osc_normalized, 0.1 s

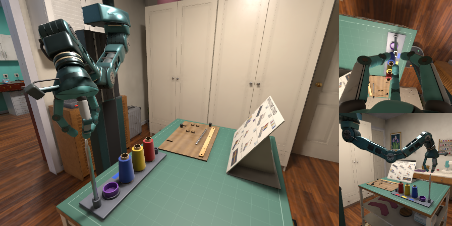R 444 -467 273, 0 0 -100, -96 28 0, 27, tips 0 -22 152, 19 11 153, -19 11 152. Base. Camera 838 -670 452, -50 80 -32, 85 53 0

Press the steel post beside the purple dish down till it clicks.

[-0.003, 0.004, -0.045, 0.000, 0.000, 0.000, 0.63, 0.000, 0.000, 0.000, 0.000, 0.000, 0.000, 0.000, 0.000, 0.000, 0.000, 0.000, 0.000]
